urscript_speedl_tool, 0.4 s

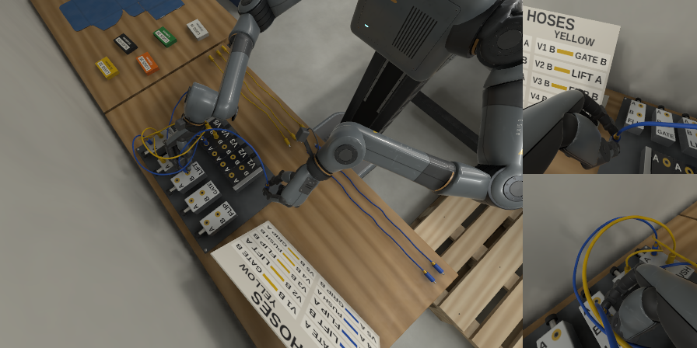R -267 672 269, 8 71 -70, -91 33 24, 0, tips 14 37 123, 25 59 125, 6 45 64, -14 43 57. L -4 603 180, -60 74 30, 28 -16 95, 0, tips 16 -37 123, 25 -58 124, 6 -45 64, -14 -43 57. Base. Camera 754, -4 94 34, 100 5 0

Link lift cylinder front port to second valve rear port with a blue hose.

speedl(in_tool([-0.011, 0.006, 0.015, 0.00, 0.00, 0.00]), a=5) # right
rq_move(255) # right
set_thumb([0.000, 0.000, 0.000]) # right
set_index([0.000, 0.000, 0.000]) # right
set_middle([0.000, 0.000, 0.000]) # right
set_ring([0.000, 0.000, 0.000]) # right
speedl(in_tool([0.000, 0.000, 0.000, 0.00, 0.00, 0.00]), a=5) # left
rq_move(255) # left
set_thumb([0.003, 0.000, 0.000]) # left
set_index([0.000, 0.000, 0.000]) # left
set_middle([0.000, 0.000, 0.000]) # left
set_ring([0.000, 0.000, 0.000]) # left
set_base([0.000, 0.000, 0.000])
